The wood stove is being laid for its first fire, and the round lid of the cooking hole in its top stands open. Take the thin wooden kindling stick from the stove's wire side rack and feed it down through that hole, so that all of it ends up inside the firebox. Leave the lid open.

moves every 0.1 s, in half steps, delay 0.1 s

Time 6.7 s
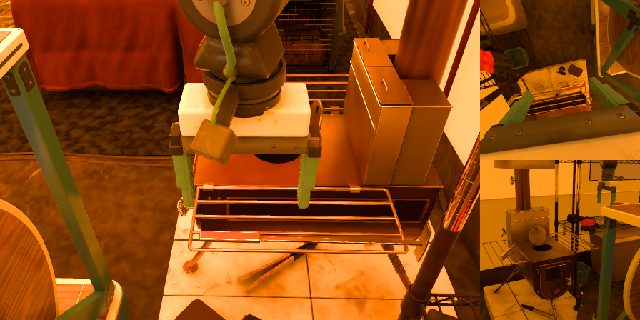C541 R502581326500600500400500503110

hold
R501502511502504499500
R500504527506508495500
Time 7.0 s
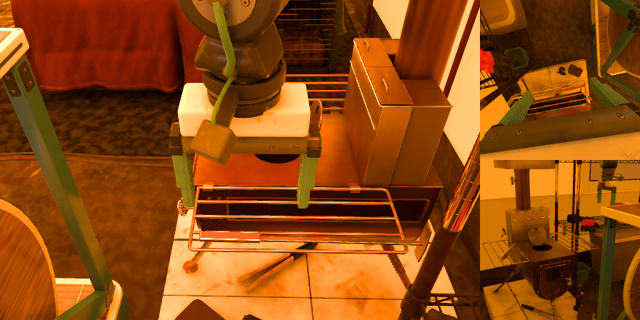C541 R502581326500600500400500504110

R498510556510516493500
R498516587516526488500
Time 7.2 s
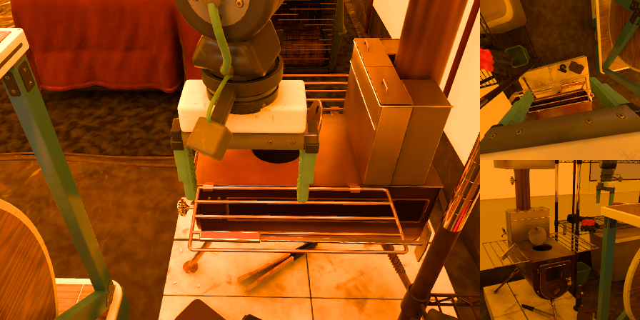C541 R502581330503600503400502508110

R500520608518534487500
R497522616520536489495
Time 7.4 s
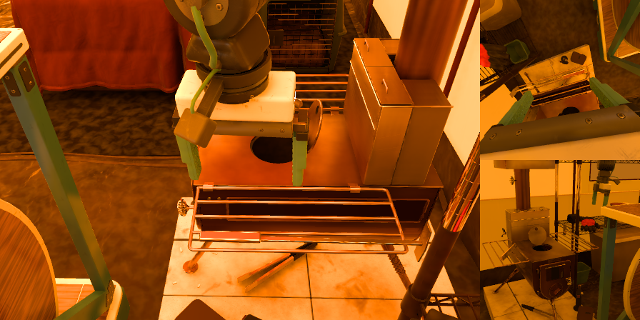C541 R502584341508599509402506519110

R497522616518538489500
R499522616515538490488
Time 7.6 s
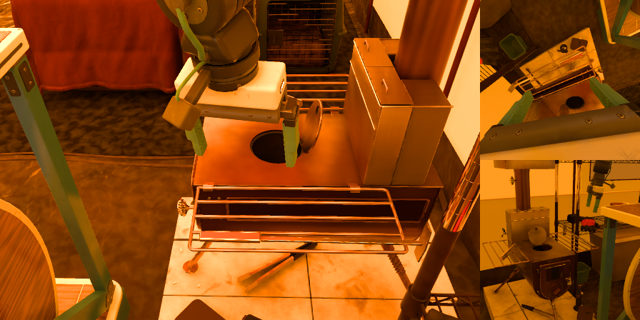C541 R502586354514598514406508533110

R500522615510536493500
R498524614508536494492
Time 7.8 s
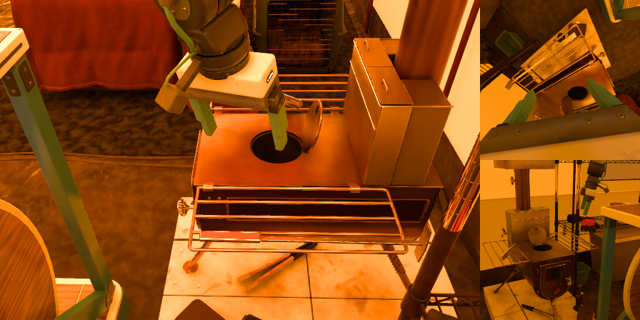C541 R502589367519597516412510547098

R499522612506536493500
R499522612504536495491
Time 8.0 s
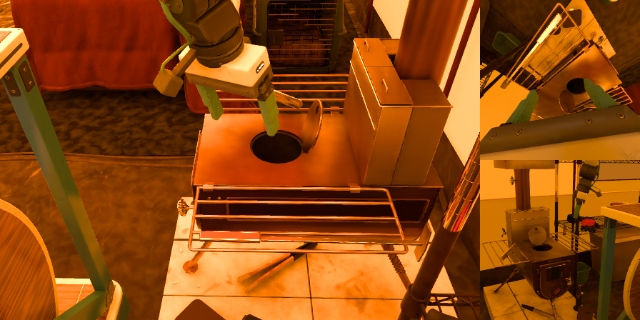C541 R502591379524596515420510559090

R499524610501536496500
R499526610500536494490
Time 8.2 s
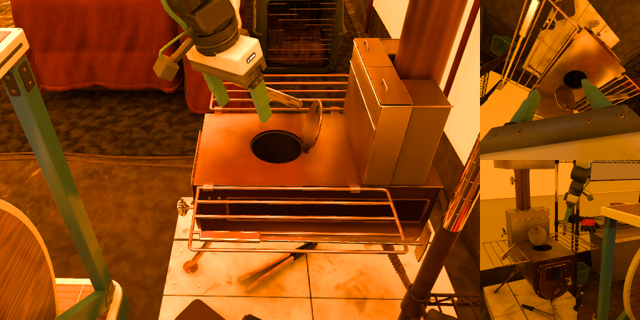C541 R502594391527595512429511570081

R500520594500532494500
R499512566502522494500
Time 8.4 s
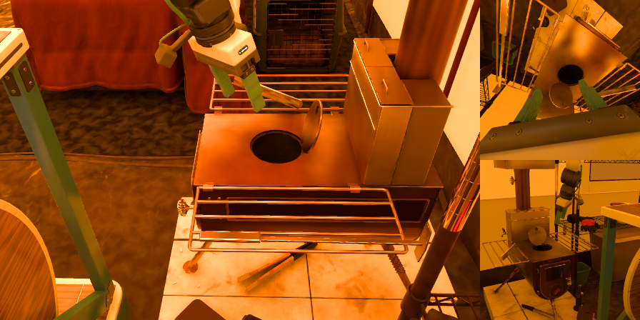C541 R501597403531595508440513579071

R503508549502516494500
R501508546504516495500
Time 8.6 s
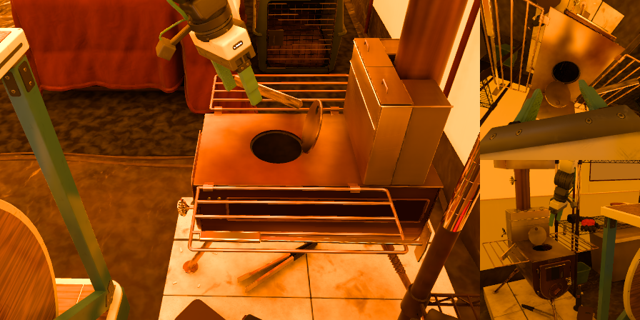C541 R502598409533594505446514583071

R499510548504516493491
R499516566505524489500
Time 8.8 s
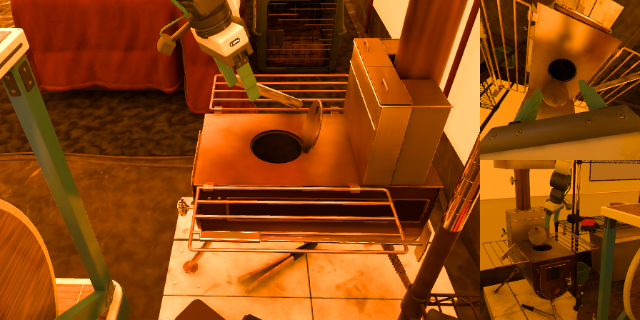C541 R502599414535594504452514587062

R500524594506536485495
R500526606507542483500
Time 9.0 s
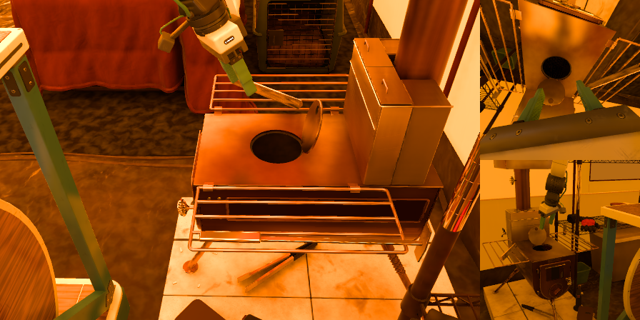C541 R502601423540592502462515591057

R500528606506544481500
R499528602506546481500
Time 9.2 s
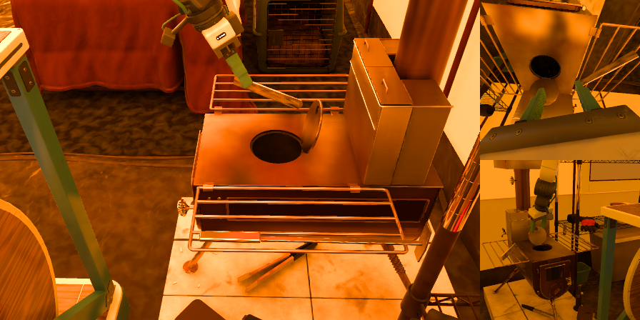C541 R502604434546589497479514597057

R499526596505546483500
R500524587504546485500
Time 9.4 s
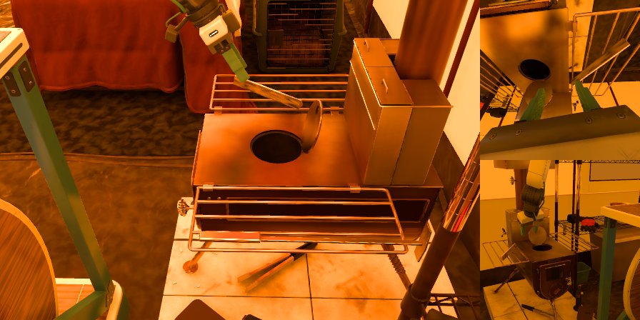C541 R502608445551585489498513599057

R499526583504546487500
R499524575506546487500
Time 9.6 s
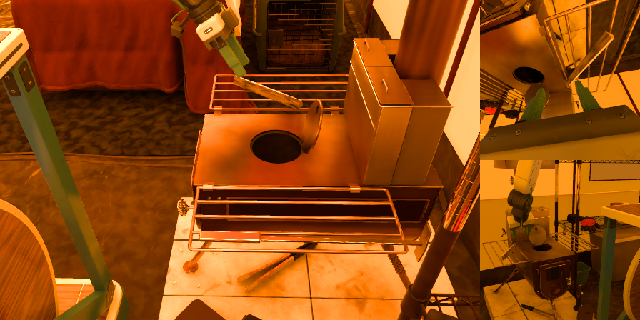C541 R502610455553583481516512598057

R498522570509546490500
R498520564510544493500
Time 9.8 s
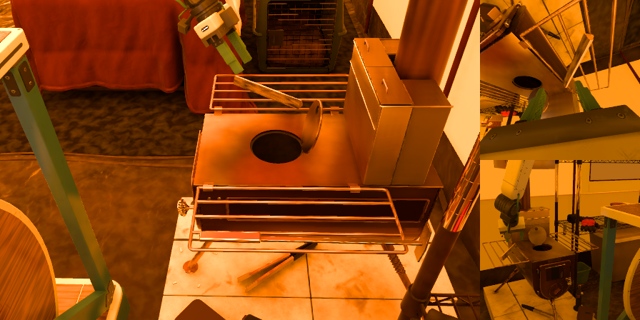C541 R502613463553581474534508594057

R500520558510542495500
R500516542507534496500
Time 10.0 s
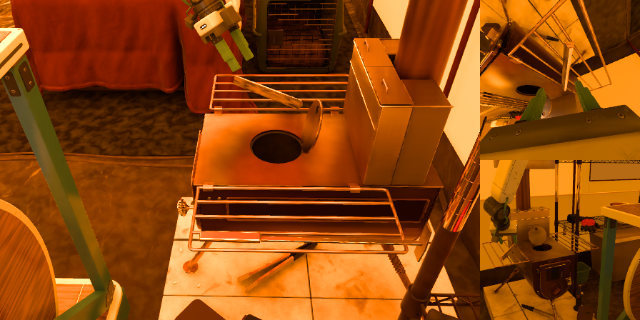C541 R501615470550581468549504587057

R498510527505522497500
R500504513502510499500
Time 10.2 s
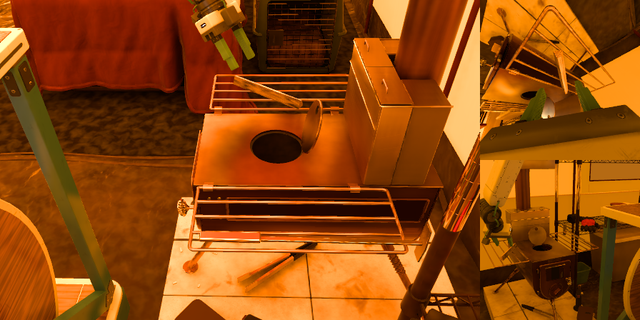C541 R501617474547581464559501580057

hold
hold
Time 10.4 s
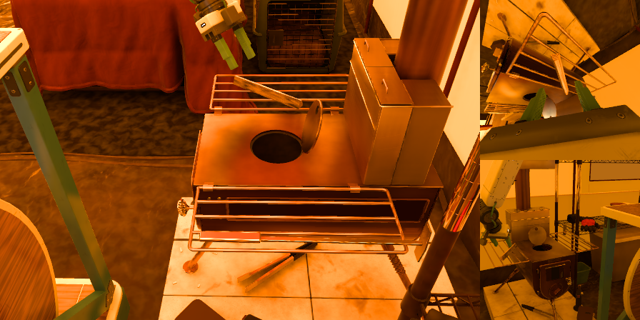C541 R501617475546581463562501579057

R500498500
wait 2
R502514501497502495500
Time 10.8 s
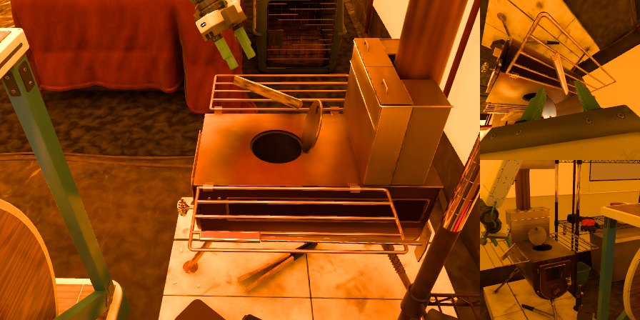C541 R501617475546581464561500579057

R504528501491502489500
R502542501486500483500
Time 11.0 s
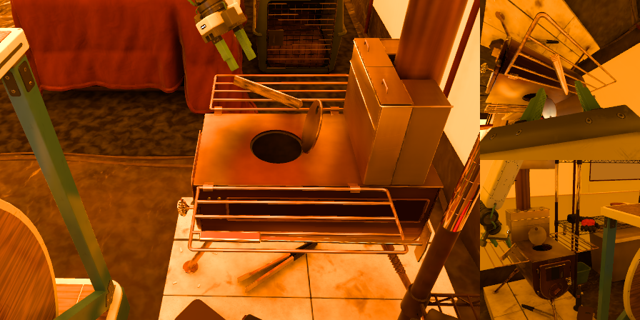C541 R502619475548579462562500578057

R503546503485498479500
R502542501489498482500
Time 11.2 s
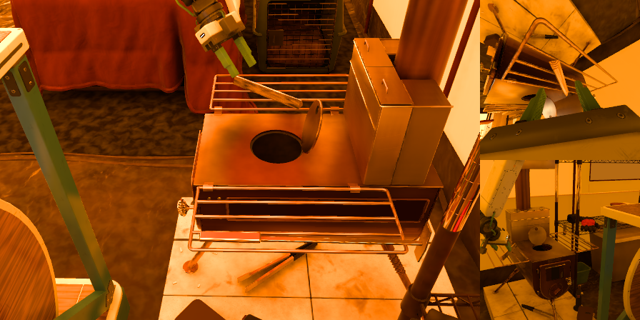C541 R502624475553573458562501579057

R502532501493498488460
R500522500497500495460
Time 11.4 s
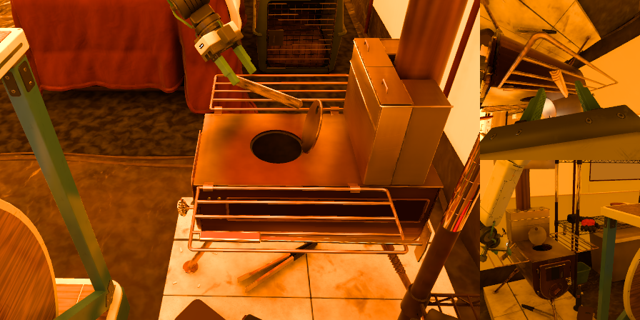C541 R502628475558568455561500579057

R500516500498500499460
R500506500
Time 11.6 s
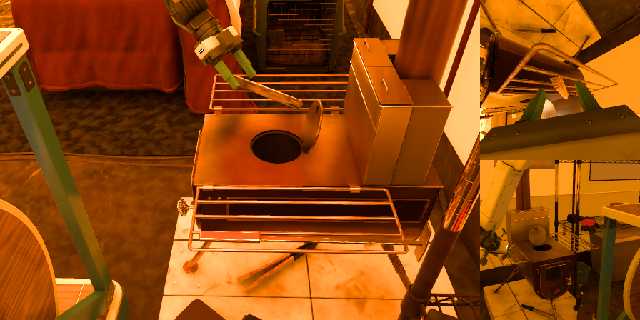C541 R502631475559567454562500579045

R498502499500500500470
hold
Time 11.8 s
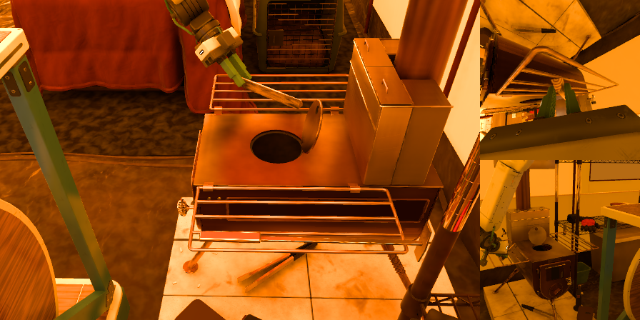C541 R502631475559567454561500579018

R500500500
hold
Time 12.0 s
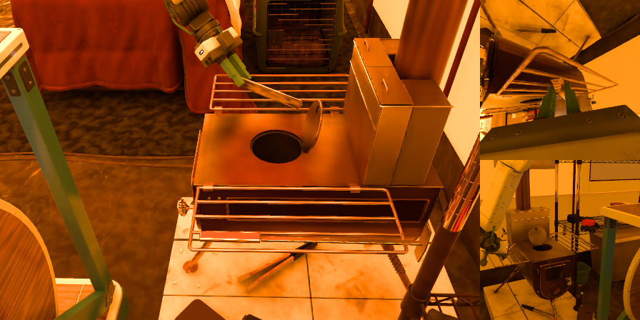C541 R502631476559567454561500579017

hold
hold
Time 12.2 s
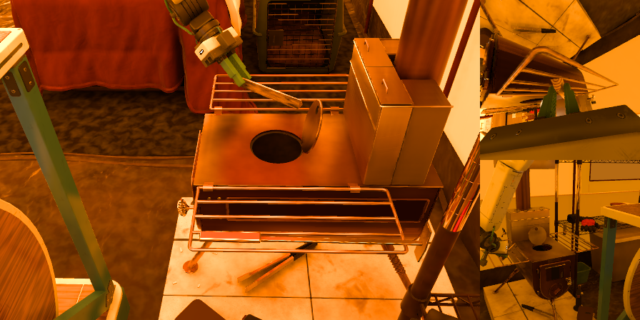C541 R502631476559567454561500579016

R497490495502498501500
R495476490502494501500
R486460475506484502500
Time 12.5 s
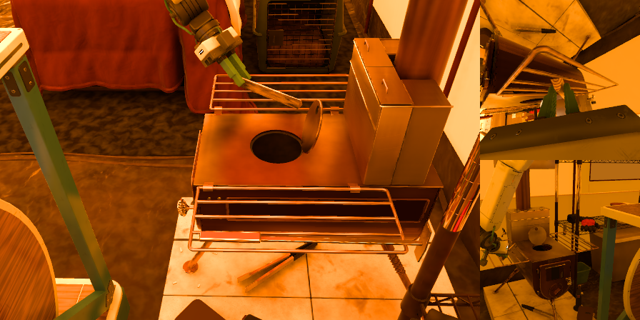C541 R502631475559567455561500579016

R476450460511474505500
R473442448518470511500
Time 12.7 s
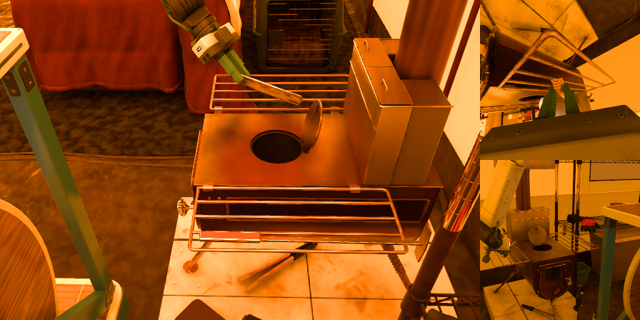C541 R500625471562569462554498584015

R474440440522470517500
R477440437527474520500
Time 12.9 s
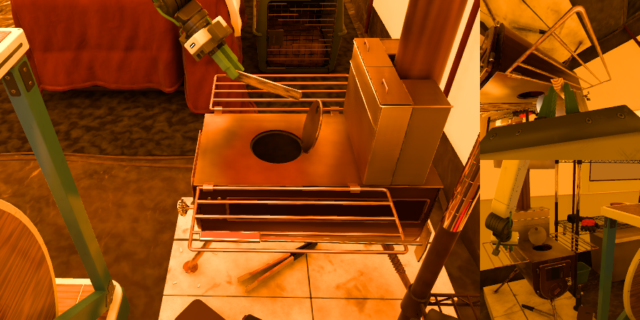C541 R498620467563573472546495588015

R479440438528480525500
R485442437526482526500
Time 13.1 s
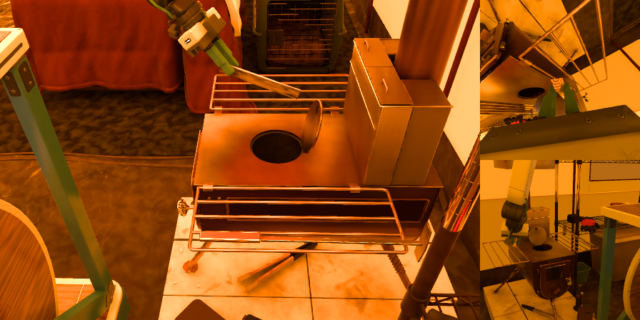C541 R495614460559579486537488592015

R489446436525484528500
R493456440521486529500
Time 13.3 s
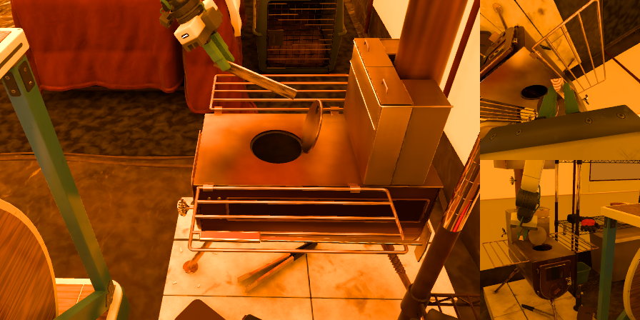C541 R493607454551586498532482593015

R495460444515488527500
R496468451508490523500
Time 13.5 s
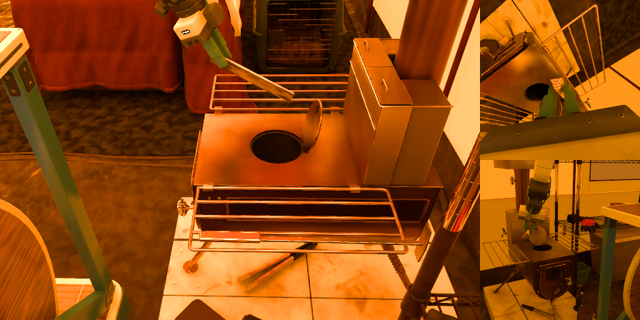C541 R492602447541591508530478593015

R497482462504494516500
R500492477505496510500
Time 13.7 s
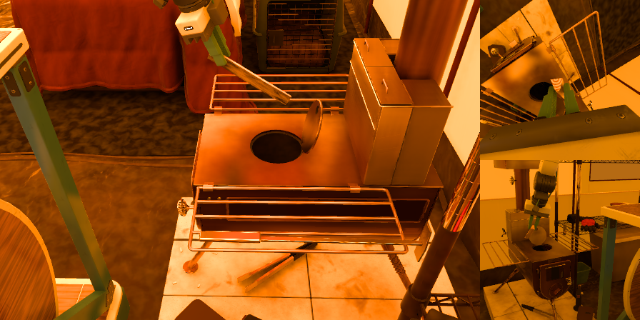C541 R491598441533594513528477593015

R502494486507496506500
R500494485507496506500
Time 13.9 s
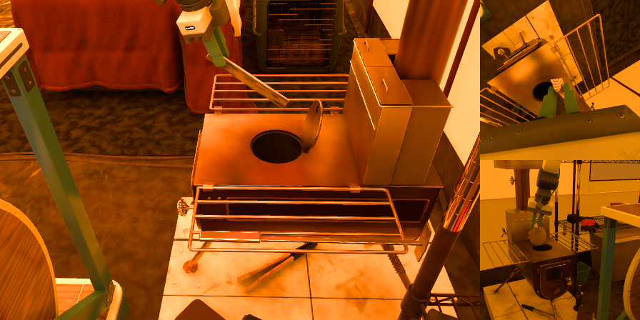C541 R491597439528595515528477593015

R499494483505496506500
R501492484505496506500
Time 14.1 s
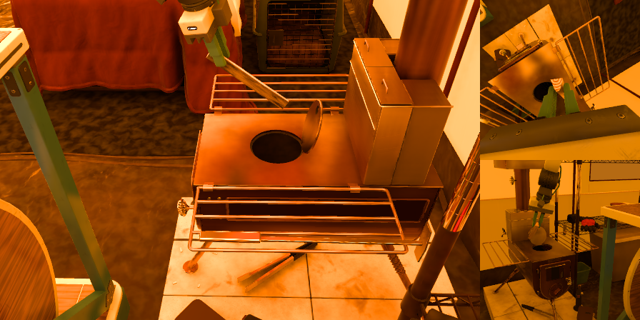C541 R491596437526595518527475593015

R499494483504498507500
R499494483504498507500
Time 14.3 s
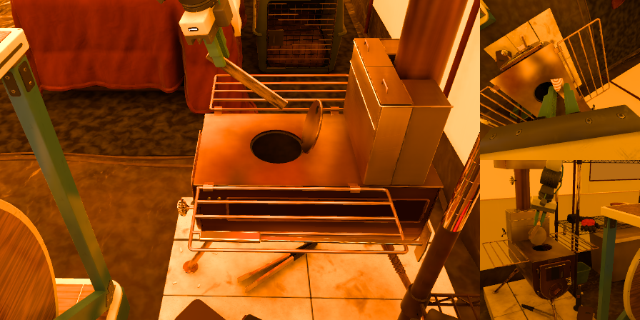C541 R491596435523595520526474593015

R501492484502496507500
R503488470502492513500
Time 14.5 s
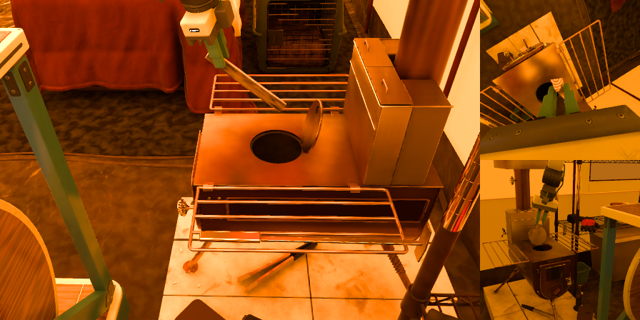C541 R491595433520596521526474593015

R505484447503484526500
R509486440495478532500
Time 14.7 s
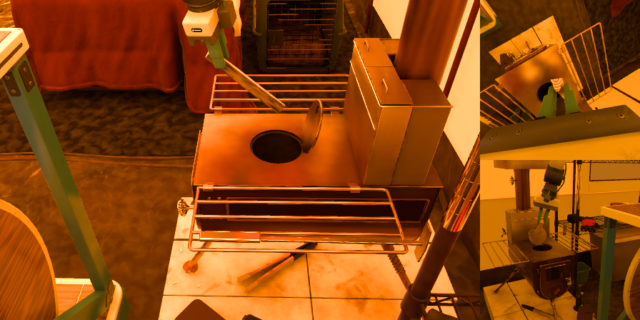C541 R491594431515596523525474593015

R509492446485476531500
R513500464478476527500
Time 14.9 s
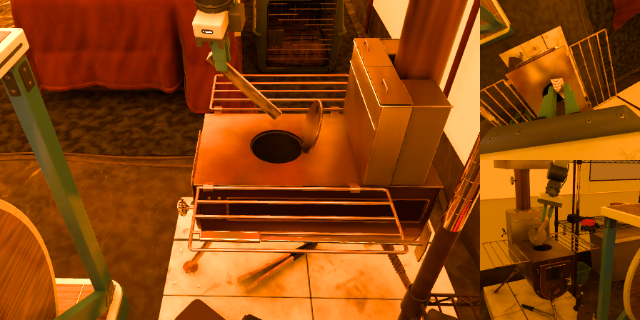C541 R492592424502597523520477595015

R515506477475478522500
R515508490477482514500
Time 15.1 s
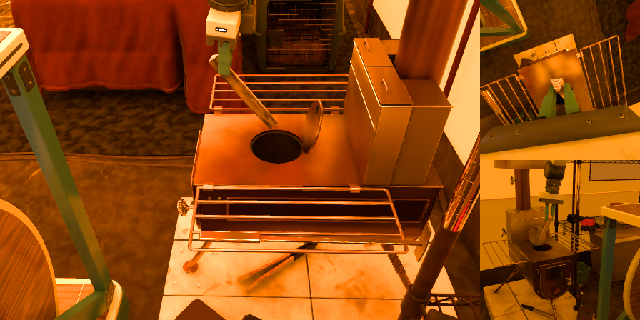C541 R494592420490598515513486598015

R513508498483486508500
R508506502
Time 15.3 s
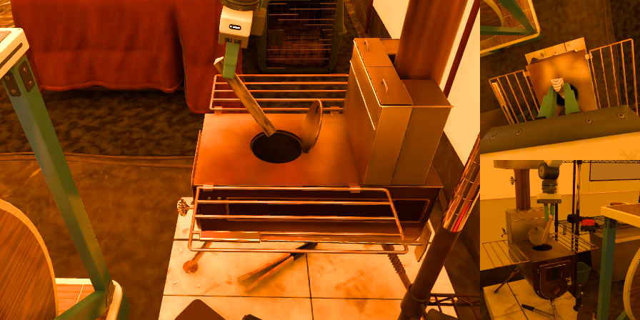C541 R495593418483598505506496600015

hold
R500500500500500500500
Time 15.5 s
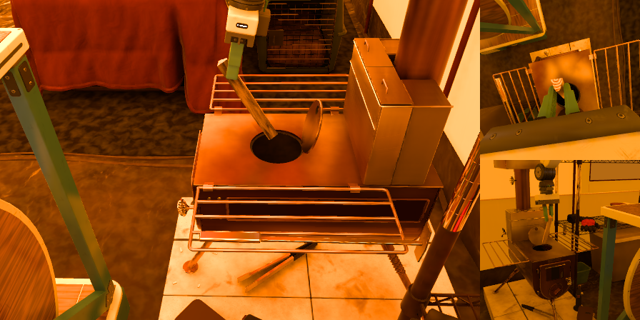C541 R496594418481598501503500600015

hold
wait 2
R508514500
